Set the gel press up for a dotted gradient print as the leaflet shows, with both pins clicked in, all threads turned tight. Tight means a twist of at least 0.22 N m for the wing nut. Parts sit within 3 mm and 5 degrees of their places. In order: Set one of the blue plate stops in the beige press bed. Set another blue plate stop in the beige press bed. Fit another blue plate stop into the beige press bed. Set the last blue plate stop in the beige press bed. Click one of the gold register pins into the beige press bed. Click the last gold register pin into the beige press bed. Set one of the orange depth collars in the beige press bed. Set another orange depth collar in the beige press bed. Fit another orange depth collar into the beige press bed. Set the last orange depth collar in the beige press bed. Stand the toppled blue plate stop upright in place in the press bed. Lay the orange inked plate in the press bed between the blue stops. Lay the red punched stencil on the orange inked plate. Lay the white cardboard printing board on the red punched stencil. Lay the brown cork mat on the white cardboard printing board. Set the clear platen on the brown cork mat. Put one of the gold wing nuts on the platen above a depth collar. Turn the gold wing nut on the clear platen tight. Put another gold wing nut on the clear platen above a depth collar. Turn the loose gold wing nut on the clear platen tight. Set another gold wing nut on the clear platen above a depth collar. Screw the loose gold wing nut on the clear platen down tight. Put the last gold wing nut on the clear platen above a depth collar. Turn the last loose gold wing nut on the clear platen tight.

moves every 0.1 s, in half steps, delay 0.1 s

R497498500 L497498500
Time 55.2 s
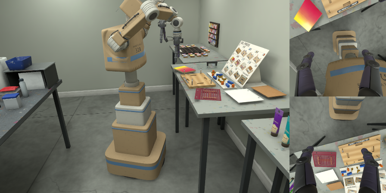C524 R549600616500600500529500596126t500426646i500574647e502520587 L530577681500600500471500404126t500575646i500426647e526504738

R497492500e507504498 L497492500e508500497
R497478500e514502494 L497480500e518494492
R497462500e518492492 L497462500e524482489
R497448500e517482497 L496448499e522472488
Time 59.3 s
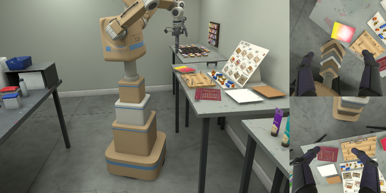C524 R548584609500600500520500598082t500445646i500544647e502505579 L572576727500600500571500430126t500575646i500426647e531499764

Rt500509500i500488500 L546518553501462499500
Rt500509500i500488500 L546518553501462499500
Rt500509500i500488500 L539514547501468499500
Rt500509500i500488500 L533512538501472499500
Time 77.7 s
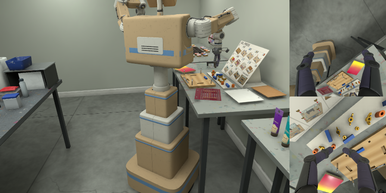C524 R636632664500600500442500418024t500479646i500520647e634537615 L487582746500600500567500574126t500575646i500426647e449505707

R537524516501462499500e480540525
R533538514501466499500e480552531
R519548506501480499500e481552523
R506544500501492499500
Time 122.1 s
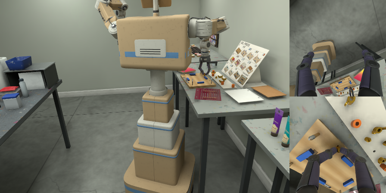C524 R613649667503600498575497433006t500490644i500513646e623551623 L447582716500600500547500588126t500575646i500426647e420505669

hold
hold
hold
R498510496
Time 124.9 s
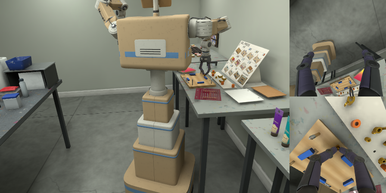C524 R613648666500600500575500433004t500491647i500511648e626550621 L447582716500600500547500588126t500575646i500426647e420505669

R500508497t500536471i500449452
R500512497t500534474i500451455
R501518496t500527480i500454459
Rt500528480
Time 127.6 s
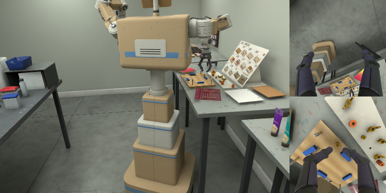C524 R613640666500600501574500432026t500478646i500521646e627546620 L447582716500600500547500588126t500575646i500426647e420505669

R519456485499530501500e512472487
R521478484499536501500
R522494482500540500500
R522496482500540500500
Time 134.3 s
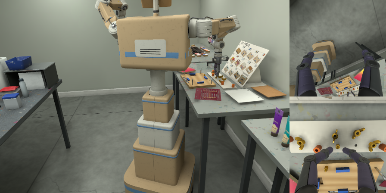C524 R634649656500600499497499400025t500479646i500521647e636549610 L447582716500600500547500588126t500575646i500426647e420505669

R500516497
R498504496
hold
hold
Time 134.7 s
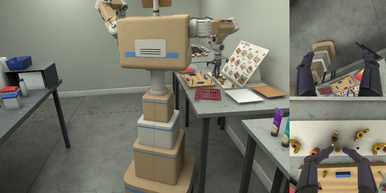C524 R634653656500600499497499400025t500479646i500521647e635552611 L447582716500600500547500588126t500575646i500426647e420505669

Rt500505500i500495500
hold
Rt500505500i500495500
Rt500505500i500495500
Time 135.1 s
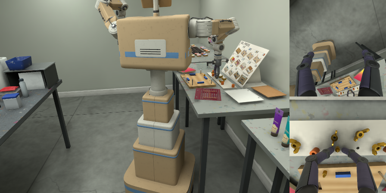C524 R634653656500600499497499400017t500483646i500517647e635552611 L447582716500600500547500588126t500575646i500426647e420505669

Rt500505500i500495500
Rt500505500i500495500
Rt500508497i500489496
R500498497t500524486i500465478
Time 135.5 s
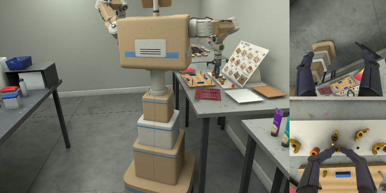C524 R634653656500600499497499400011t500487647i500514647e635552611 L447582716500600500547500588126t500575646i500426647e420505669

Rt500537473i500449456
Rt500540468i500447448
Ri500446448
Rt500538470
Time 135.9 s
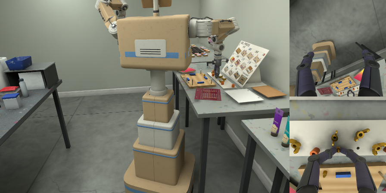C524 R634653656500600499497499400006t500490644i500513646e635552611 L447582716500600500547500588126t500575646i500426647e420505669

Rt500537471
hold
hold
R500472497
R498444496e504464496
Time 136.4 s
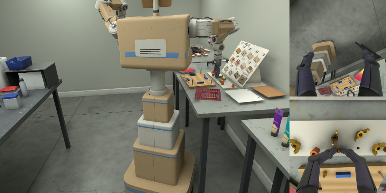C524 R634653656500600499497499400006t500491644i500513646e635552611 L447582716500600500547500588126t500575646i500426647e420505669

R497418494503502500500e508446488
R493410490500506500500 Le506500505
R476422475500516500500e515456475
R459452454500526500500
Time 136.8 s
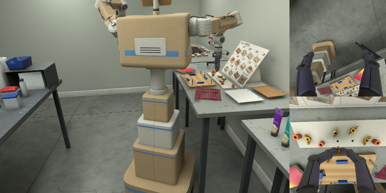C524 R633637655500600501494501400006t500491644i500513646e638542607 L447582716500600500547500588126t500575646i500426647e420504669

R448472447500532500500
R444490443499534501500
R442504441499536501500
R447514445499534501500
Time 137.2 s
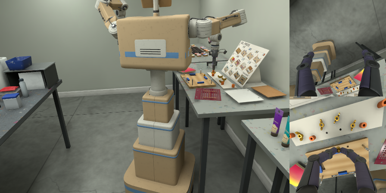C524 R623632645501600501472501404006t500491644i500513646e642539600 L447582715500600500547500588126t500575646i500426647e420505669

R457538455499528501500t500537472i500446447
R471560470499518501500
R485562484
R495548493500502500500
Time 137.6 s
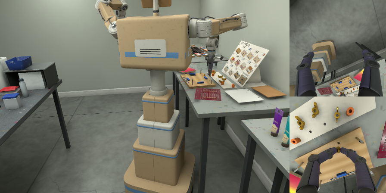C524 R615642637500600500456500410006t500491644i500513646e643545599 L447582716500600500547500588126t500575646i500426647e420505669

R500526497
hold
hold
hold
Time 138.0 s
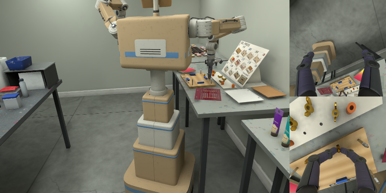C524 R615647637500600500456500410006t500491644i500513646e643549600 L448582716500600500547500588126t500575646i500426647e420505669

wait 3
R499500499499500501500
R500504500497500503500
R500506500494500503500
R501506499494500503500e492500514
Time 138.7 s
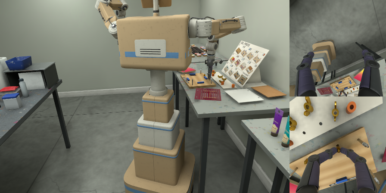C524 R615647637499600499456499410006t500491644i500513646e642550600 L447582716500600500547500588126t500575646i500426647e420505669

R501506499
R500506500
R500508497t500536473i500446446
R500510497
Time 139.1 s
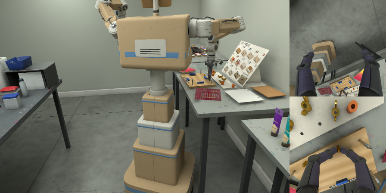C524 R615649637498600497456496410006t500491644i500513646e642550602 L447582716500600500547500588126t500575646i500426647e420505669

R500510497
R500510497
hold
hold
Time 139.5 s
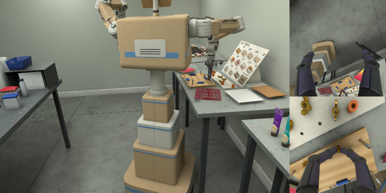C524 R615649637498600497456496410006t500491644i500513645e642550602 L447582716500600500547500588126t500575646i500426647e420505669

R500502497i500446448
R500494497
R500488497
R498482496501498499500
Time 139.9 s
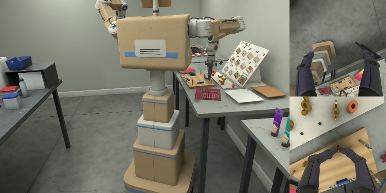C524 R615649637498600497456496410006t500490644i500513645e642550602 L447582716500600500547500588126t500575646i500426647e420505669

R498484496
hold
hold
hold
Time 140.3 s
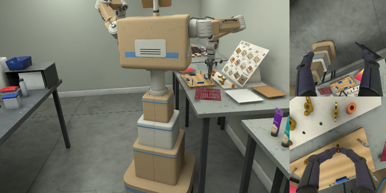C524 R615647637499600497457497410006t500490644i500513645e642549601 L447582716500600500547500588126t500575646i500426647e420505669

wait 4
R501502499
R501508499
R500510497
R500510497
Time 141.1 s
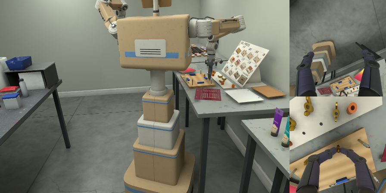C524 R615648637499600497457497410006t500490644i500513645e642549602 L447582716500600500547500588126t500575646i500426647e420505669

R500510497
R500510497
R500508497
hold
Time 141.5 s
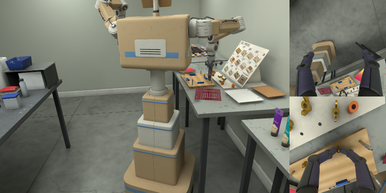C524 R615650637499600497457497410006t500490644i500513645e642550602 L447582716500600500547500588126t500575646i500426647e420505669

R500504497499500501500
hold
hold
R500506497
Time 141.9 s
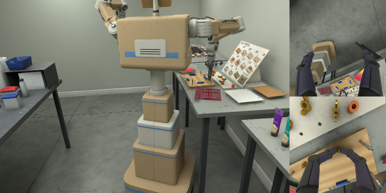C524 R615650637498600496457496410006t500490644i500513645e641551602 L447582716500600500547500588126t500575646i500426647e420505669

R500510497
R500512497
R500516497
R500516497
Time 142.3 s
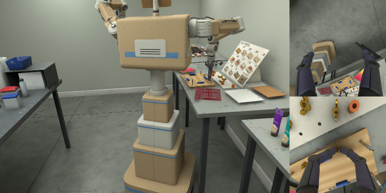C524 R615650637498600496457496410006t500490644i500513645e641551602 L447582716500600500547500588126t500575646i500426647e420505669

R500518497t500538471i500446450
R501518496
hold
hold
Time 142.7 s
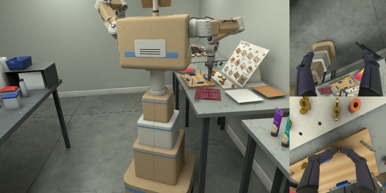C524 R615651637498600497457496410006t500491643i500514645e641551603 L447582715500600500547500588126t500575646i500426647e420505669

hold
R502506491501500499500t500530480i500454466
R501496490504500498500t500511495i500481493
R501484490506502497500t500499500i500500501
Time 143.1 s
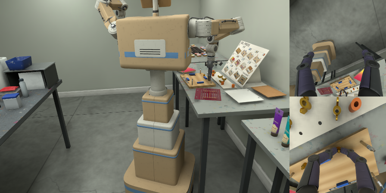C524 R615651638498600497457496410006t500491644i500513645e641551602 L447582716500600500547500588126t500575646i500426647e421505669

R500476492506502497500t500498500i500502500
R500480494
R498488496
Rt500497501i500502500
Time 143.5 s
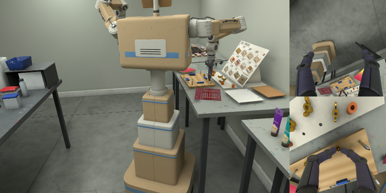C524 R615648637500600500456500410009t500489644i500515646e643550600 L448582716500600500547500588126t500575646i500426647e420505669

Rt500495502
Rt500495502i500502501
Rt500496501
Rt500504501i500497501
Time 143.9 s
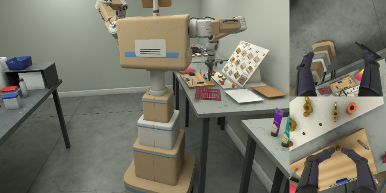C524 R615648637500600500456500410015t500485645i500516646e643550600 L448582716500600500547500588126t500575646i500426647e420505669

Rt500504500i500495500
Rt500505500
Rt500505500i500494500
Rt500505500i500495500
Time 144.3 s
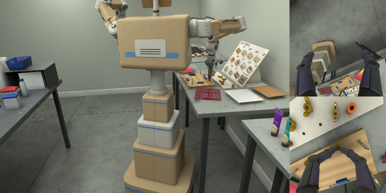C524 R615648636500600500456500410009t500487646i500513647e643550600 L447582716500600500547500588126t500575646i500426647e420505669

Rt500505500i500495500
Rt500508496i500488494
Rt500524485i500465477
Rt500537471i500450454
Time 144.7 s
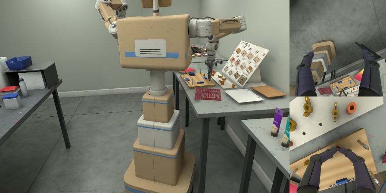C524 R615648636500600500456500410001t500492646i500509646e643549600 L447582716500600500547500588126t500575646i500426647e420505669

Rt500533475i500455461
R500504497t500528479i500457463
R499510499i500457462
R499514499t500529478i500456461
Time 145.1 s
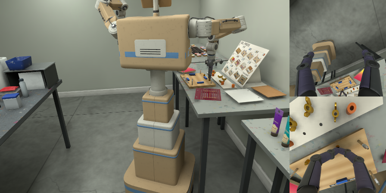C524 R615647637500600500456500410000t500497643i500506644e643549600 L447582716500600500547500588126t500575646i500426647e420505669

R500518497i500455460
R500520497t500530478i500454459
Rt500497502i500495499
Rt500513493i500472484
Rt500527480i500455461
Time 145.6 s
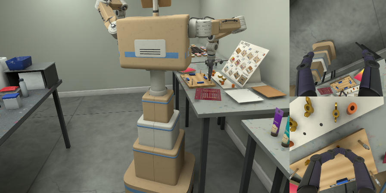C524 R615647637500600500456500410000t500497642i500507645e643550600 L447582716500600500547500588126t500575646i500426647e421505669

Rt500532474i500450450
R498514496
R498504496
R500498494
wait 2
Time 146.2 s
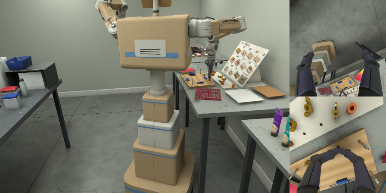C524 R615647637500600500456500410000t500497642i500506645e643550600 L448582716500600500547500588126t500575646i500426647e421505669

Rt500532474i500451450
Rt500523483i500460466
Rt500503497i500486491
Rt500487504i500509501
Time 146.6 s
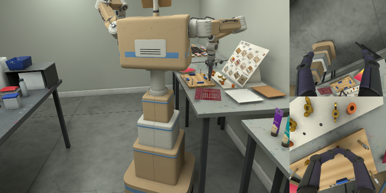C524 R615647637500600500456500410000t500497642i500506645e643550600 L447582716500600500547500588126t500575646i500426647e420505669

R500498497t500484504i500513502
Rt500483505i500514503
Rt500490502i500509502
Rt500498501i500503501
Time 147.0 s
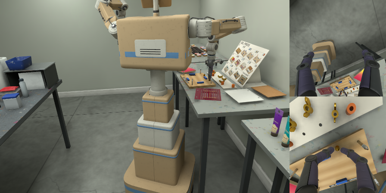C524 R615647636500600500456500410020t500480646i500517646e643550600 L448582716500600500547500588126t500575646i500426647e420505669

Rt500502499
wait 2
R500470497t500495500i500505500
R501440496e504460493
R510424490501508499500i500505500
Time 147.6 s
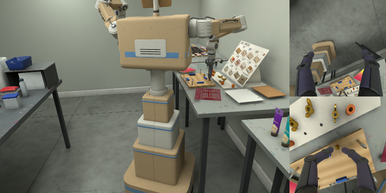C524 R615644636500600500456500410024t500479646i500520647e643549599 L448582716500600500547500588126t500575646i500426647e420505669

R519430479500520500500
R530456471500530500500
R537480466499536501500
R540496463499538501500
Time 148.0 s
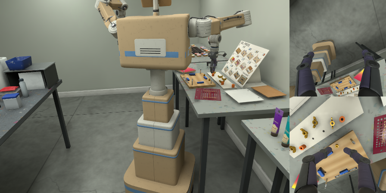C524 R620632632500600501443501418031t500476646i500524647e646541592 L447582716500600500547500588126t500575646i500426647e420505669

R540498463500538500500
R540500463500538500500
R538506465500536500500
R538522465499536499500
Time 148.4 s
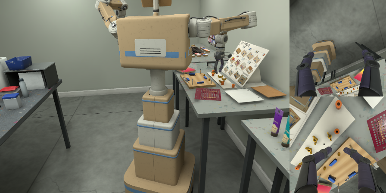C524 R628633625500600501423500437031t500476646i500524647e650542582 L448582716500600500547500588126t500575646i500426647e420505669

R534540469499532499500
R522550479500522500500
R508546491
R501528496
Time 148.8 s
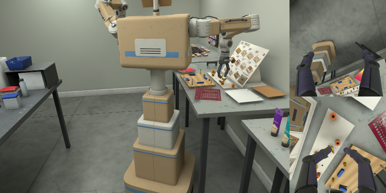C524 R634641620500600500412500452031t500476646i500524647e651546576 L448582715500600500547500588126t500575646i500426647e420505669

hold
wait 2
R499498499
hold
hold
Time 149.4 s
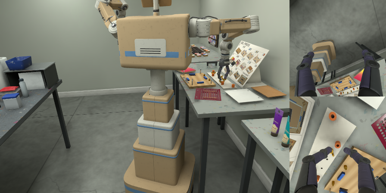C524 R634644620500600501412500452031t500476646i500524647e651548576 L448582715500600500547500588126t500575646i500426647e420505669

hold
R497516497
R497532497499502499500
R499538499
R500530497
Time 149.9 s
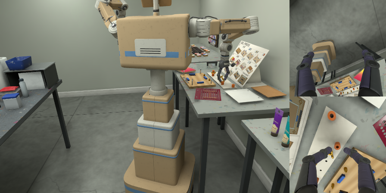C524 R634647620500600500412500453031t500476646i500524647e651549577 L448582715500600500547500588126t500575646i500426647e420505669

R500516497
hold
hold
hold
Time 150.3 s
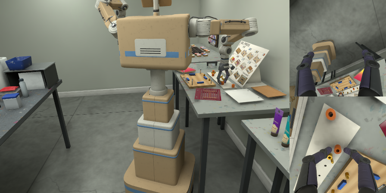C524 R634652620500600500412500453031t500476646i500524647e650552578 L448582715500600500547500588126t500575646i500426647e420505669

Rt500505500i500494499
hold
Ri500494500
Rt500505500i500495500
Rt500505500i500496500
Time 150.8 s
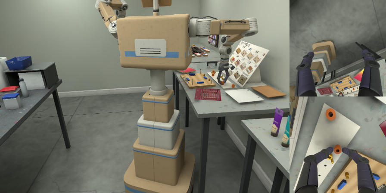C524 R634652620500600500412500453022t500481646i500519646e650551578 L448582716500600500547500588126t500575646i500426647e420505669

Ri500495500
Rt500501499i500497499
Rt500504498i500491497
Rt500508496i500486494
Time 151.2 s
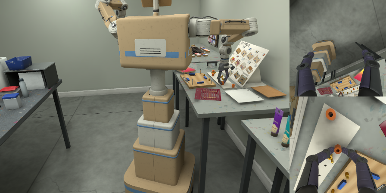C524 R634652620500600500412500453017t500483646i500517647e650551578 L448582716500600500547500588126t500575646i500426647e420505669

Rt500510496i500486494
R499484499
R497462497i500487495e503476497
R496436499
